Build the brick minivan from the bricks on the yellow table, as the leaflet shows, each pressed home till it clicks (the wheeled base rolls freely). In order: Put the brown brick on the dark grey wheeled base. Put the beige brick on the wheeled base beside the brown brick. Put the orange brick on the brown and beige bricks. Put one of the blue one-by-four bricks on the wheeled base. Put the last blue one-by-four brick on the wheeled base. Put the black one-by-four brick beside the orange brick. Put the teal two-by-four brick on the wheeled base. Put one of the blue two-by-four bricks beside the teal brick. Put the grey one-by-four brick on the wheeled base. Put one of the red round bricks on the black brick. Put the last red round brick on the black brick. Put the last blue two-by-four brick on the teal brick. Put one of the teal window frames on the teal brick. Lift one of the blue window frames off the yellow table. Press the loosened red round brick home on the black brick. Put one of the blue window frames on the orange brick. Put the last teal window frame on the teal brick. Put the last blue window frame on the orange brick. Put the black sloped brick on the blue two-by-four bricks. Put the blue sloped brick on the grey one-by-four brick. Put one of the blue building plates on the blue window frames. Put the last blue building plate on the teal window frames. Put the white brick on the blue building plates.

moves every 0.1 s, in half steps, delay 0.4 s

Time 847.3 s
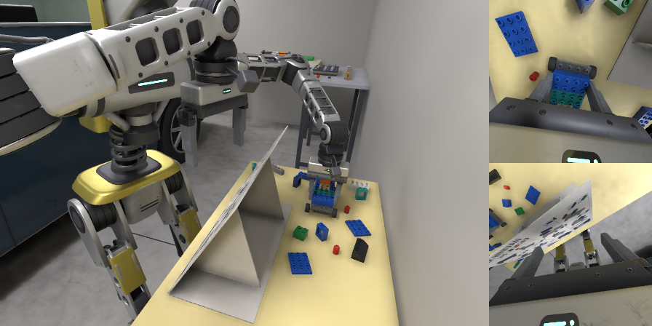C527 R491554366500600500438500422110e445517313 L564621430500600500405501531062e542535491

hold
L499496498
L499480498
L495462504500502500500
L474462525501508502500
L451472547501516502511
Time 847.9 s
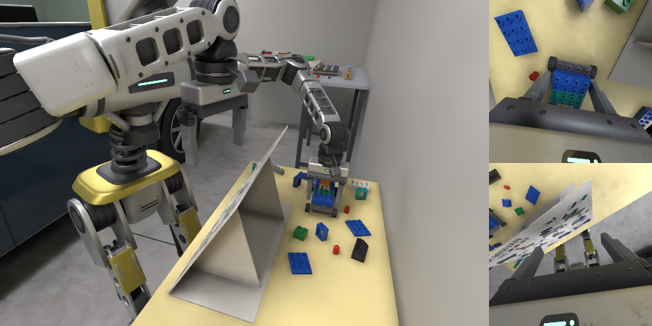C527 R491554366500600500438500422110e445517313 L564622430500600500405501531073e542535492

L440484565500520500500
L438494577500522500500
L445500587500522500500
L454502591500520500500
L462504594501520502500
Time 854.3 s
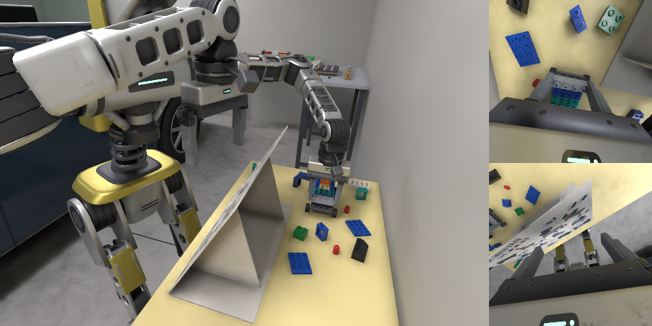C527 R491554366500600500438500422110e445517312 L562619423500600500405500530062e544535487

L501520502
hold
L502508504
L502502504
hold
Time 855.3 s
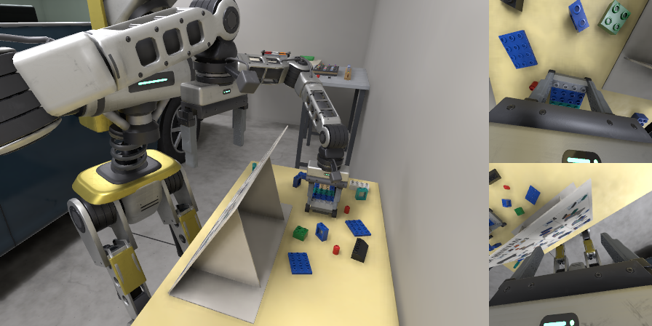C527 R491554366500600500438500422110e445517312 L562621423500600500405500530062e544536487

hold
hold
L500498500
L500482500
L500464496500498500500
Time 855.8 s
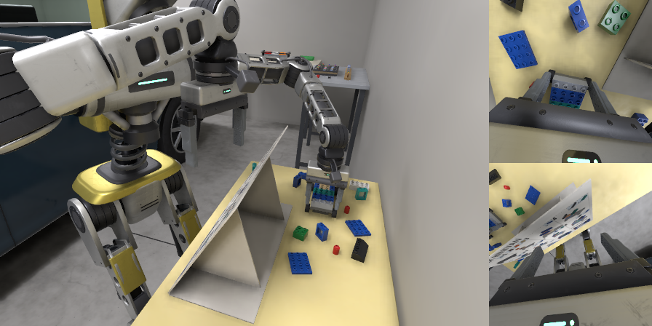C527 R491554366500600500438500422110e445517312 L562621423500600500405500530073e544536487

L501464469500486500500
L501474440500474500463
L504486421500470500500e520496429
L505494414500468500500e519496417
L504500412500466500500
L505506414500466500500
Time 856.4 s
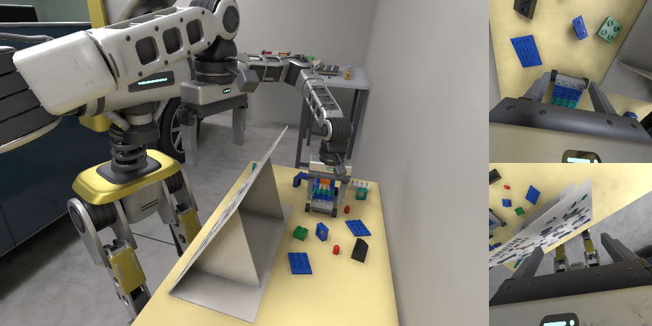C527 R491554366500600500438500422110e445517312 L562614415500600500401500517050e545535483

L503518420500468500500
L503528428500470500500
L503532448497476499500
L501528469497482499500
L500516487
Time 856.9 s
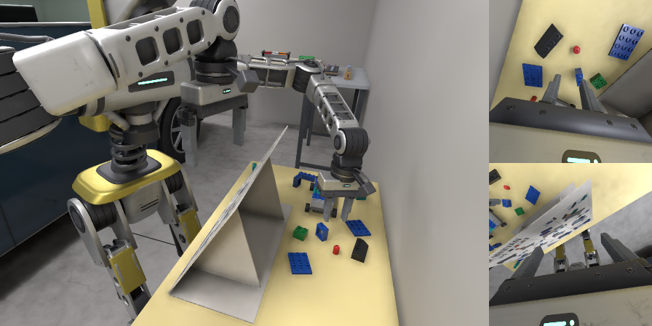C527 R491554366500600500438500422110e445517312 L563615393500600501401500489036e548537460

L500506496500498500500
hold
hold
L498520501
L498540501
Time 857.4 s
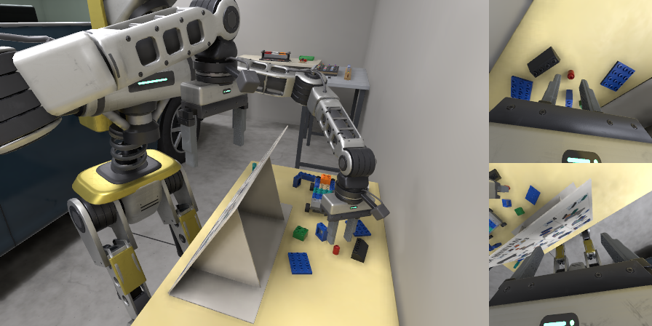C527 R491554366500600500438500422110e445517312 L564621385500600500403500475036e547541451

L498542501
L500528500
L500514500
hold
hold
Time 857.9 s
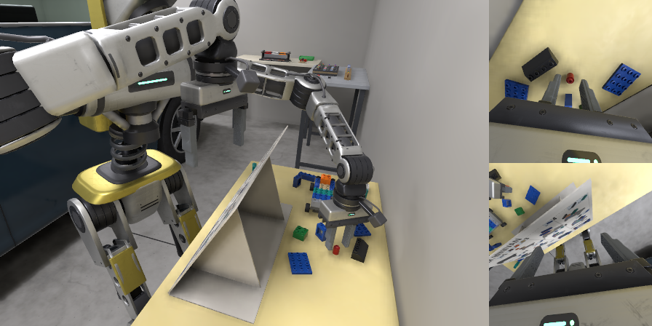C527 R491554366500600500438500422110e445517312 L563628385500600500403500475036e546544450

L500500500500500500470
hold
hold
hold
hold
hold
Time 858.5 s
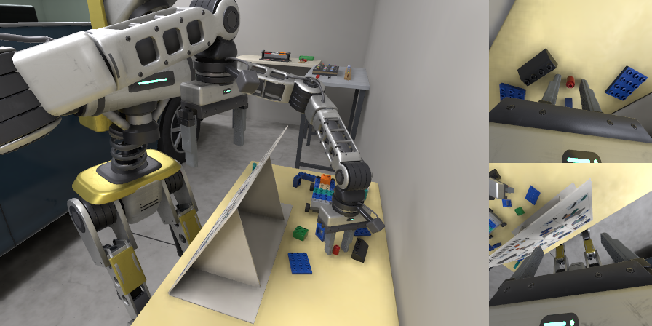C527 R491554366500600500438500422110e445517312 L563629385500600500403500475015e546545449

L500488500
L500470500e505478506
L500442500500498500500e508464512
L500422504500494500500e509456520
L497418528500492500500
L495426553500494500500
L495448577501494502500
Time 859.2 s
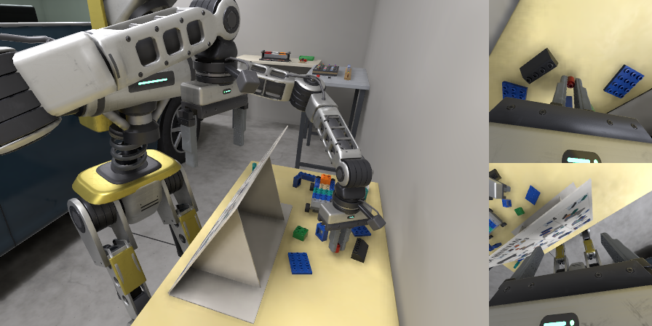C527 R491554366500600500438500422110e445517312 L563625385500600500403500475014e547541451

L493472591501492502500
L492490598500492500500
L491498601502494499500
L491502601503494501500
L493502600501492502500
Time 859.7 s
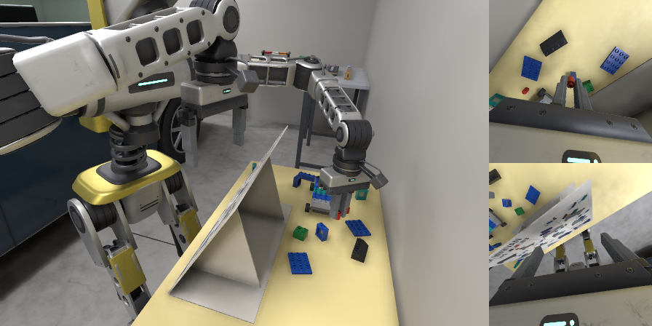C527 R491554366500600500438501422110e445517313 L562606399500600500405500469014e548532470

L494500602501492502500
L498500602500494500500
L507500598500494500500
L517502595500492500500
L527506593502492499500
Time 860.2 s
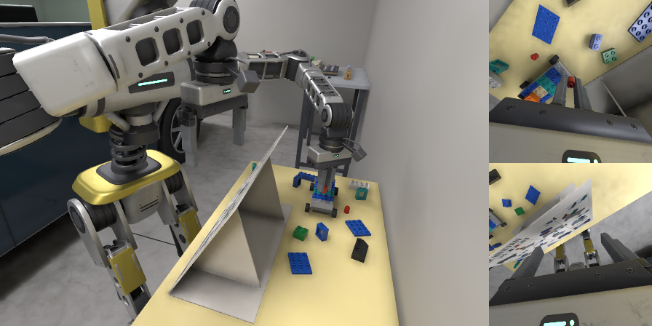C527 R491554366500600500438501422110e445517313 L560606426500600500408500462014e540532496

L532510584502494499500
L526514563501496502500
L516520541500496500500
L509514520
hold
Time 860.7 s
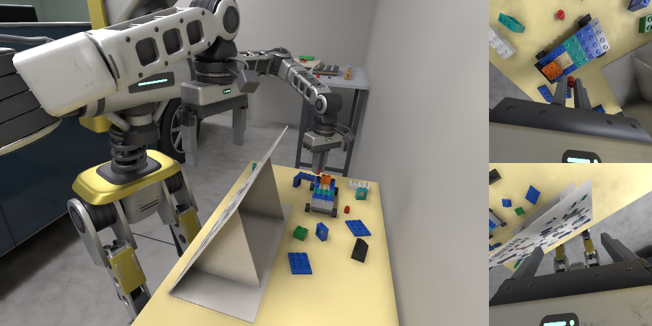C527 R491554366500600500438500422110e445517313 L564606453500600500410500456014e527532513

hold
hold
hold
hold
L500522500
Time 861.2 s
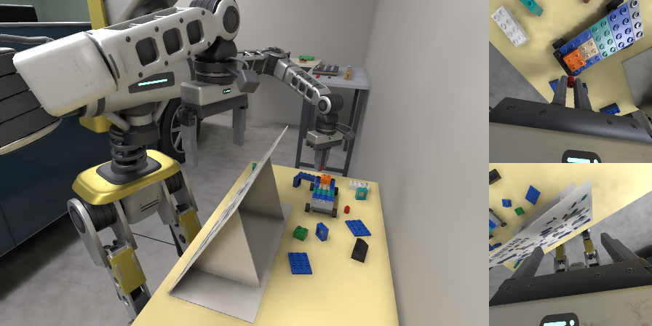C527 R491554366500600500438500422110e445517313 L567609461500600500411500454014e525532515

L500540500
L500532500
L500512500
L500504500
L500504500
L500508500
L500510500
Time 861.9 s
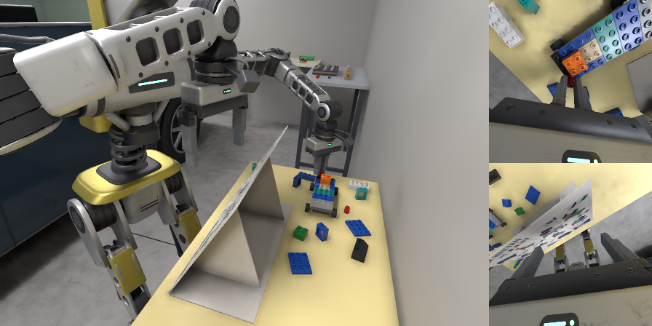C527 R491554366500600500438500422110e445517313 L567615461500600500411500454014e527533514

L501510502
hold
L500504500
L500502500
hold
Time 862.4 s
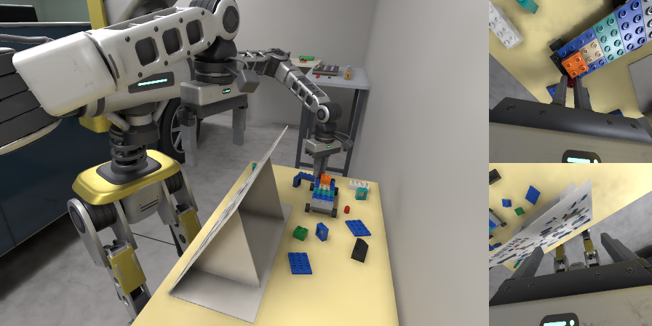C527 R491554366500600500438500422110e445517313 L567617460500600500411500454014e527533513

L500500500
hold
hold
hold
L500500500500500500511
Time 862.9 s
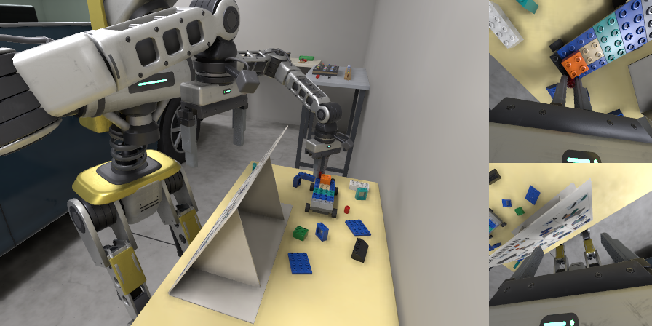C527 R491554366500600500438500422110e445517313 L567617461500600500411500454014e527533513

hold
hold
hold
L500490500
L500472500
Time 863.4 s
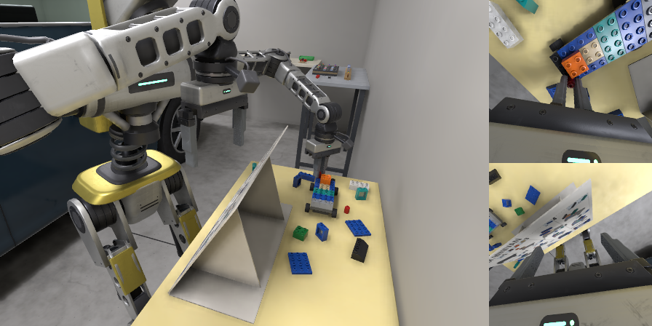C527 R491554366500600500438500422110e445517313 L567617461500600500411500454025e527533513

L518462485500516500500
L548466461500546500500e537492461
L569478434501568502511e561492431
L570492413500578500500e568494412
L553514403500578500500
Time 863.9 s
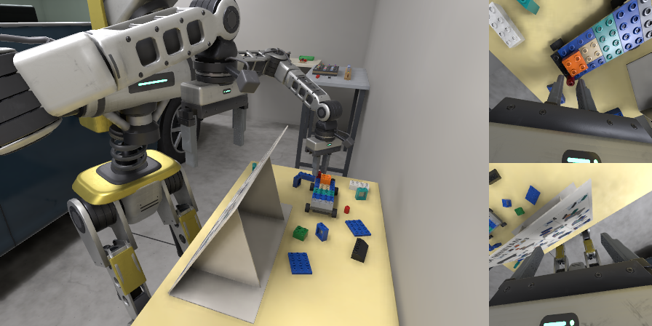C527 R491554366500600500438500422110e445517313 L568613460500600500411500455025e527533513

L527542406501578497500
L509558423499568498500
L505554447500550500500
L502536471500530500500
L499516489499514498500
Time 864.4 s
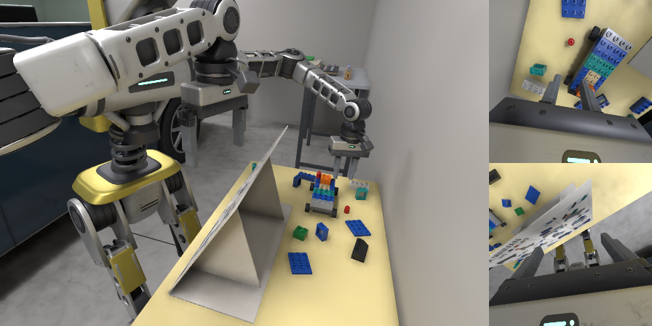C527 R491554366500600500438500422110e445517312 L583611439500600500402500519036e543533490

hold
hold
hold
L500522500
L498540501
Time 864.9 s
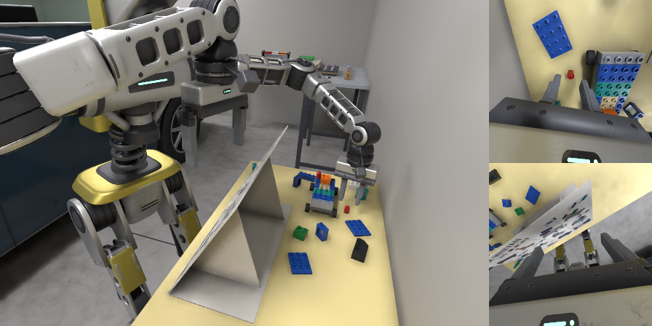C527 R491554366500600500438500422110e445517313 L584621429500600500414500551036e545537482

L498540501
L500528500
L500514500
L500504500
hold
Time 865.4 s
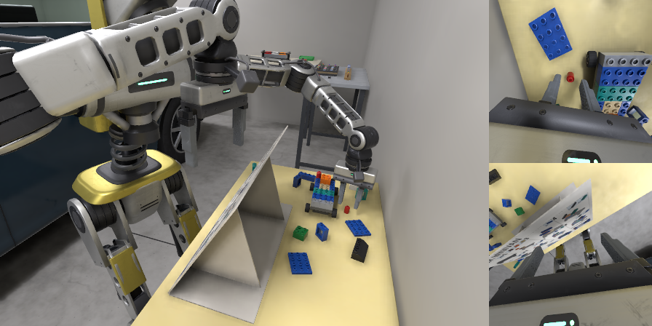C527 R491554366500600500438500422110e445517312 L584626429500600500414500551036e545540481

L500500500500500500470
hold
hold
hold
hold
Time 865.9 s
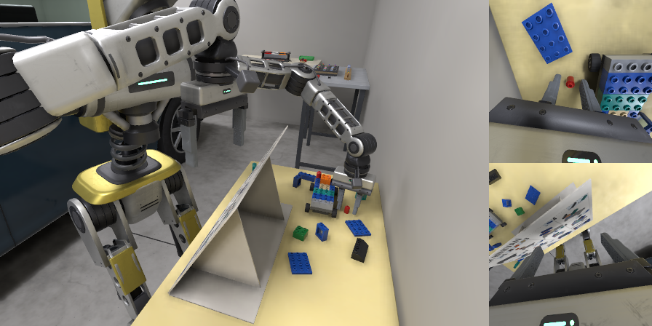C527 R491554366500600500438500422110e445517312 L584629429500600500414500551034e545540480

hold
L500488500
L500470500500502500500e501480506
L500444500500512500500
L499424503500524500500
L498416514501532502500
L494418531501534502500
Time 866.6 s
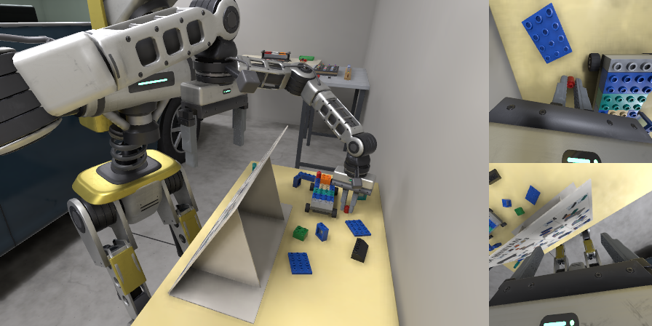C527 R491554366500600500438500422110e445517312 L584627429500600500414500551014e545539481

L489448558500534500500
L486482581500534500500
L483506589501534502500
L484514584501530502500
L488516565500524500500
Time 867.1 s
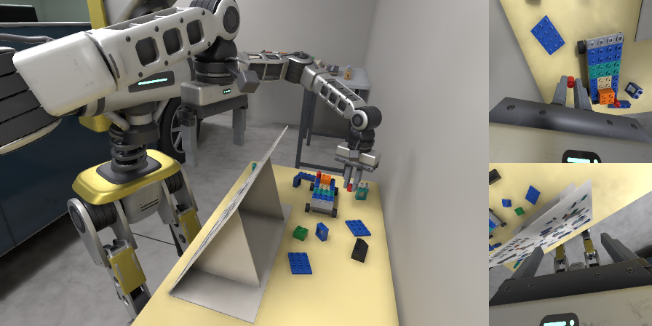C527 R491554365500600500438500422110e445517312 L583607434500600500430500571014e542532493

L492512545500518500500
L496508524
hold
hold
hold
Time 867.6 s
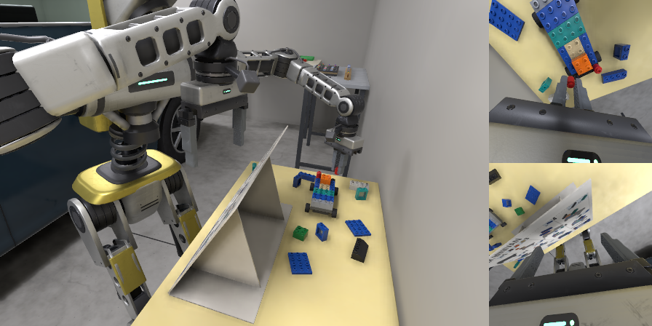C527 R491554366500600500438500422110e445517312 L579609455500600500452500588014e533532507

hold
L502520499
L502538499
L500532500
L499512498
L499504498
